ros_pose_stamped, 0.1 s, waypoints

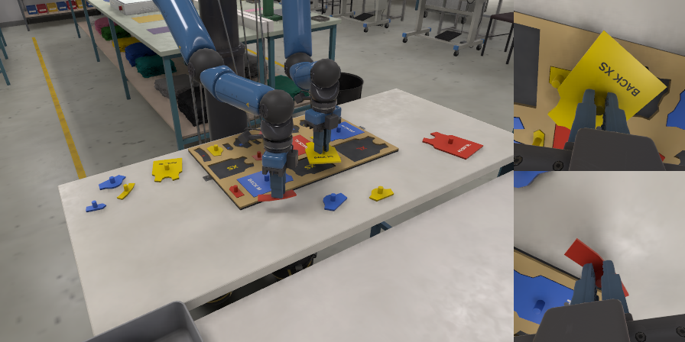R 632 -52 62, 1 0 -100, 81 -59 1, 11. L 472 143 62, 0 0 -100, 25 -97 0, 13. Base. Camera 1391 -328 630, -81 24 -53, 31 95 -4
right_pose: {position: {x: 0.6325, y: -0.0517, z: 0.0621}, orientation: {x: 0.892, y: 0.452, z: 0.002, w: 0.002}}
right_gripper: {position: 0.0106}
left_pose: {position: {x: 0.4718, y: 0.1433, z: 0.0617}, orientation: {x: 0.992, y: 0.128, z: -0.002, w: 0.001}}
left_gripper: {position: 0.0128}
base: {forward: 0.0000, left: 0.0000, turn_left: 0.000}

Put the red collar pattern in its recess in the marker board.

right_pose: {position: {x: 0.6095, y: -0.0600, z: 0.0628}, orientation: {x: 0.861, y: 0.509, z: -0.001, w: 0.001}}
right_gripper: {position: 0.0000}
left_pose: {position: {x: 0.4720, y: 0.1401, z: 0.0613}, orientation: {x: 0.978, y: 0.208, z: -0.002, w: 0.001}}
left_gripper: {position: 0.0000}
base: {forward: 0.0000, left: 0.0002, turn_left: 0.000}
